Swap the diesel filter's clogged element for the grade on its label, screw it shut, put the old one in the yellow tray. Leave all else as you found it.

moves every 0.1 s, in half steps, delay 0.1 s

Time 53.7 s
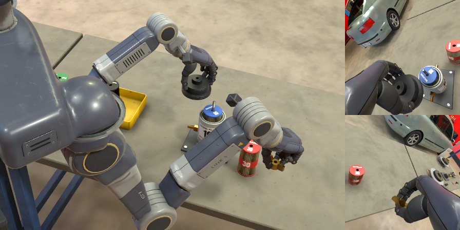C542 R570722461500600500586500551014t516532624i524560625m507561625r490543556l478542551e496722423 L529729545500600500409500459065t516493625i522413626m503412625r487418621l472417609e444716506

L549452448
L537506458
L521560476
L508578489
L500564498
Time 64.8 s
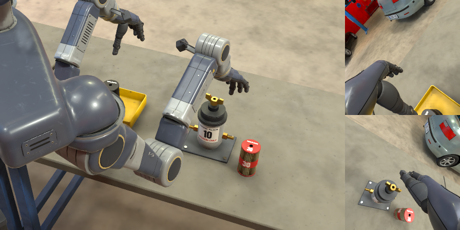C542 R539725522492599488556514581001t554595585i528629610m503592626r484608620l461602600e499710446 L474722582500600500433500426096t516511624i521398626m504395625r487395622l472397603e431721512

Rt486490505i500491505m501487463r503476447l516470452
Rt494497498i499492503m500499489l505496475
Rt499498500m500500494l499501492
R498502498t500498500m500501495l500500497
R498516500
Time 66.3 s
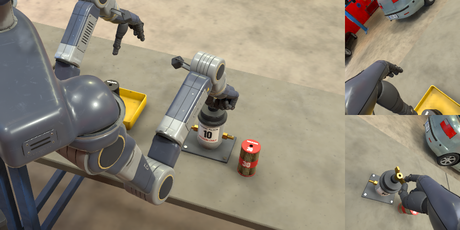C542 R536734514493599489557513581000t532578595i528613620m506540564r491538559l478537555e494717438 L475722582500600500433500426096t516511624i521398626m504395625r487395622l472397603e431721512

R458498539
R485500556i503497502
R513498558i503498501
R539498538i503501500
R557498513i502502499
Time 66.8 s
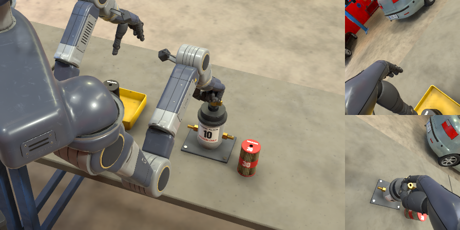C542 R529734524492599488556514581000t532578595i529605623m506540564r491538559l478537555e494714444 L474722582500600500433500426096t516511624i521398626m504395625r487395622l472397603e431721512

R555500480i500503499
R542498453i499504499
R514498440i499504499
R485500440i498502499
R459500457i497501500
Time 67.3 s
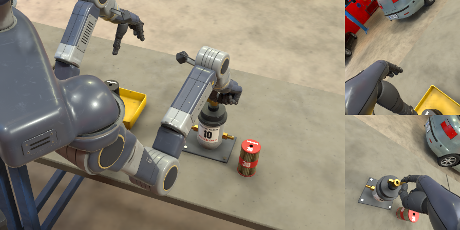C542 R540734519492599488556514582000t532578595i532612621m506540564r491538559l478537555e497714442 L474722582500600500433500426096t516511624i521398626m504395625r487395622l472397603e431721512

R442500483
R442500515i498497501
R455500540i500496502
R483500556i502497501
R511498557i502498500
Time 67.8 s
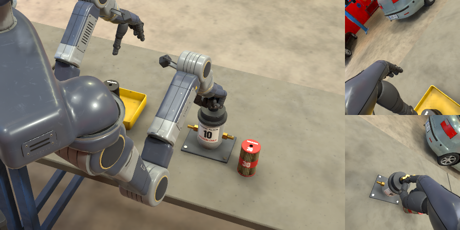C542 R528734517492599488557514581000t532578595i525611621m506540564r491538559l478537555e492718439 L475722582500600500433500426096t516511624i521398626m504395625r487395622l472397603e431721512

R539498538i503499500
R557498513
R555500480i502504499
R541500455
R514498442i499503498
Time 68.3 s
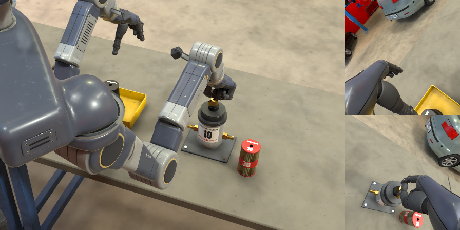C542 R537734525492599488556514582000t532578595i530607622m506540564r491538559l478537555e497712445 L474722582500600500433500426096t516511624i521398626m504395625r487395622l472397603e431721512

R485498440i498502499
R459500457i497499500
R442500483i498498501
R442500513
R455500540i501497501
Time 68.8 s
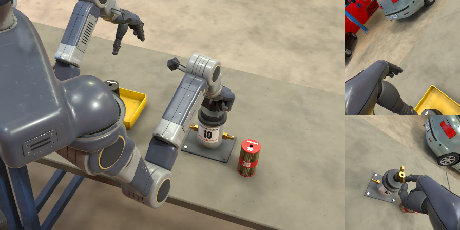C542 R533734514493599489557513581000t532578595i527614619m506540564r491538559l478537555e493718437 L475722582500600500433500426096t516511624i521398626m504395625r487395622l472397603e431721512

R483500556i502496501
R511498557i503498501
R539498538i503500500
R557500513
R553500480i501503499
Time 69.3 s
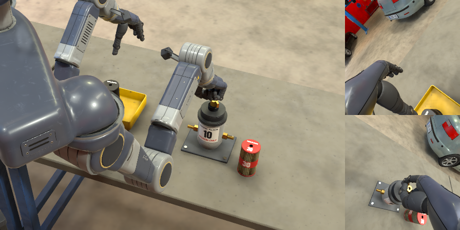C542 R531735526492599488556514581000t532578595i529606623m506540564r491538559l478537555e495713445 L474722582500600500433500426096t516511624i521398626m504395625r487395622l472397603e431721512

R537498458
R519498465i498503499
hold
hold
Ri497499501
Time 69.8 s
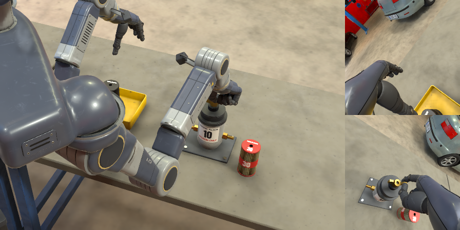C542 R540735521492599489556514582000t532578595i531611620m506540564r491538559l478537555e497714443 L474722582500600500433500426096t516511624i521398626m504395625r487395622l472397603e431721512

R497498493
R493498474i498498501
R487500455
R467500459i499496502
R452498476i499495502
